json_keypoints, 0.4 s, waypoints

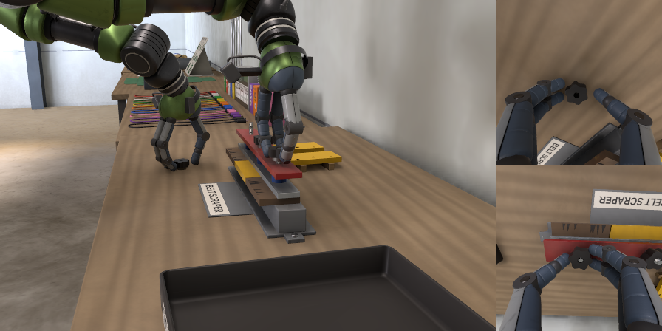R 483 -154 107, 0 0 -100, -14 99 0, 25, tips 0 -21 145, 12 22 146, -12 21 146. L 354 173 18, 0 1 -100, 86 51 0, 43, tips 0 30 146, 12 -29 146, -12 -30 146. Base. Camera 307 -892 280, 16 95 -25, 98 -17 -1
{"right": {"points": [482.4, -154.3, 226.9, 485.7, -176.8, 106.9, 479.4, -131.9, 106.9], "thumb": [0.0, -21.1, 144.8], "index": [11.5, 21.9, 146.2], "middle": [-11.5, 20.8, 145.9]}, "left": {"points": [354.1, 172.8, 138.0, 381.3, 189.3, 18.1, 327.0, 157.5, 17.9], "thumb": [0.0, 30.5, 145.5], "index": [11.5, -29.2, 146.3], "middle": [-11.5, -29.9, 146.4]}, "base": [0.0, 0.0, 0.000]}

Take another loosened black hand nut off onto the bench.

{"right": {"points": [482.5, -153.8, 227.9, 492.3, -163.1, 107.8, 471.6, -144.5, 107.9], "thumb": [0.0, 3.8, 133.6], "index": [11.5, 2.2, 139.0], "middle": [-11.5, 1.8, 138.9]}, "left": {"points": [354.8, 173.3, 146.1, 382.1, 189.9, 26.2, 327.5, 157.9, 26.0], "thumb": [0.0, 30.8, 145.6], "index": [11.5, -29.6, 146.4], "middle": [-11.5, -30.2, 146.4]}}
